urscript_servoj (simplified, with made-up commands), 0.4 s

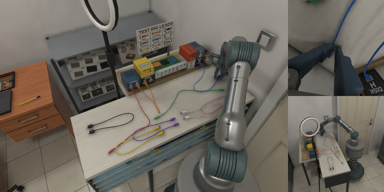R joints 44 49 75 4 47 10, 543 -482 20, 14 -6 -99, 83 55 8, 13. Torso joints 135. Base. Camera -101 351 873, 63 -27 -73, -45 -89 -6
servoj([0.7733, 0.8573, 1.3135, 0.0743, 0.8205, 0.1674])
rq_move(218)
set_torso([0.135])
set_base([0.000, 0.000, 0.0000])

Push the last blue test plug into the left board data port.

servoj([0.7971, 0.8589, 1.3395, 0.1064, 0.7895, 0.1221])
rq_move(216)
